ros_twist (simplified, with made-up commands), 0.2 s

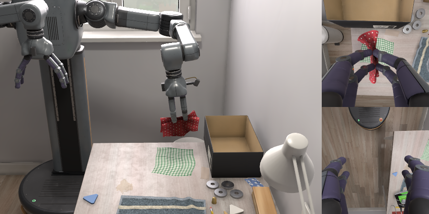R 529 75 1098, 0 0 -100, 0 100 0, 151, tips 22 -87 176, 22 87 176, -22 87 176, -22 -87 176. L 548 603 952, -1 13 -99, 100 0 -1, 0, tips 22 1 175, 22 -17 176, -22 -8 176, -22 9 176. Camera 1992 522 1687, -90 0 -43, 1 100 -1

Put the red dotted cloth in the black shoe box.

right_twist: {linear: {x: 0.000, y: 0.000, z: 0.000}, angular: {x: 0.00, y: 0.00, z: 0.00}}
right_gripper: {position: 0.151}
right_thumb: {thumb_x: 0.000, thumb_y: 0.000, thumb_z: 0.000}
right_index: {index_x: 0.000, index_y: 0.000, index_z: 0.000}
right_middle: {middle_x: 0.000, middle_y: 0.000, middle_z: 0.000}
right_ring: {ring_x: 0.000, ring_y: 0.000, ring_z: 0.000}
left_twist: {linear: {x: -0.042, y: 0.216, z: 0.065}, angular: {x: 0.10, y: 0.00, z: 0.00}}
left_gripper: {position: 0.000}
left_thumb: {thumb_x: 0.000, thumb_y: 0.000, thumb_z: 0.000}
left_index: {index_x: 0.000, index_y: 0.000, index_z: 0.000}
left_middle: {middle_x: 0.000, middle_y: 0.000, middle_z: 0.000}
left_ring: {ring_x: 0.000, ring_y: 0.000, ring_z: 0.000}
